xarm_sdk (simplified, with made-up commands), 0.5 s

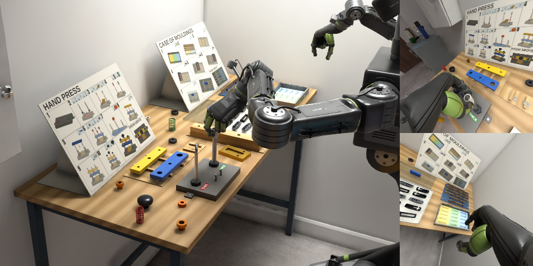R 343 -420 231, 0 1 -100, 94 -34 -1, 27, tips 15 18 125, 15 76 126, 7 44 74, -10 40 66, -21 39 60. L 493 251 145, 23 -15 -96, -49 -87 2, 13, tips 15 -32 124, 23 -60 126, 7 -60 126, -10 -43 56, -22 -42 51. Base. Camera -90 1571 828, 39 -81 -43, -90 -44 2
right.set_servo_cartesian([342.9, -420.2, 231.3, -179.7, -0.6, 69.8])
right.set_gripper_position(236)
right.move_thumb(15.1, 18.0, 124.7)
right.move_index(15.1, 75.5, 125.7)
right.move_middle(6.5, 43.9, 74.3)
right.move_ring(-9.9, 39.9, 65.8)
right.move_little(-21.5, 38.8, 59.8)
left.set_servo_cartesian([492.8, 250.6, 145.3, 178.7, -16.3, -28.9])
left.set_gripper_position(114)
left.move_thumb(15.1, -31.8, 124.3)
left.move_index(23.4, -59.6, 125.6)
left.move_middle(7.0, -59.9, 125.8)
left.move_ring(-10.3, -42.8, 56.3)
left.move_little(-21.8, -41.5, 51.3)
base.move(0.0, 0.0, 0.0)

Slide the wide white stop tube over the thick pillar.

right.set_servo_cartesian([343.1, -420.0, 231.3, -179.7, -0.6, 69.8])
right.set_gripper_position(239)
right.move_thumb(15.7, 17.9, 124.5)
right.move_index(15.0, 75.8, 125.6)
right.move_middle(5.7, 43.9, 73.7)
right.move_ring(-10.1, 40.0, 65.1)
right.move_little(-20.9, 38.8, 59.1)
left.set_servo_cartesian([492.5, 250.2, 140.8, 178.8, -16.3, -28.8])
left.set_gripper_position(0)
left.move_thumb(17.1, -40.8, 121.3)
left.move_index(22.7, -54.5, 124.1)
left.move_middle(6.4, -55.0, 124.3)
left.move_ring(-10.6, -42.4, 55.8)
left.move_little(-21.3, -41.1, 51.7)
base.move(0.0, 0.1, 0.0)
